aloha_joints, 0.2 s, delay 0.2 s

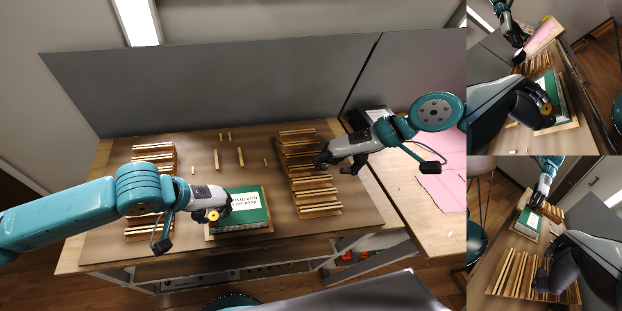R joints 101 86 -114 119 108 -44 -46, 369 -314 944, 0 0 -100, 41 91 0, 15, tips 17 26 106, 17 68 108, 6 44 75. L joints 56 31 -78 120 49 -61 10, 340 -9 889, 0 0 -100, -27 96 0, 27, tips 15 -26 124, 24 -68 125, 6 -68 126. Torso joints 334. Base. Head -12 52. Camera 133 -15 1383, 60 -13 -79, -20 -98 0
[0.982, 0.535, -1.369, 2.098, 0.862, -1.063, 0.178, 0.28, 0.015, -0.026, 0.124, 0.024, -0.068, 0.125, 0.006, -0.068, 0.126, 1.758, 1.504, -1.988, 2.073, 1.885, -0.767, -0.812, 0.16, 0.017, 0.026, 0.106, 0.017, 0.068, 0.108, 0.006, 0.044, 0.075, 0.334, 0.000, 0.000, 0.000, -0.206, 0.907]

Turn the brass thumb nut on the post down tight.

[0.986, 0.532, -1.371, 2.097, 0.868, -1.067, 0.172, 0.18, 0.015, -0.031, 0.124, 0.024, -0.064, 0.125, 0.007, -0.062, 0.125, 1.758, 1.504, -1.988, 2.073, 1.885, -0.767, -0.811, 0.16, 0.017, 0.026, 0.106, 0.017, 0.068, 0.108, 0.006, 0.044, 0.074, 0.334, 0.000, 0.000, 0.000, -0.208, 0.906]
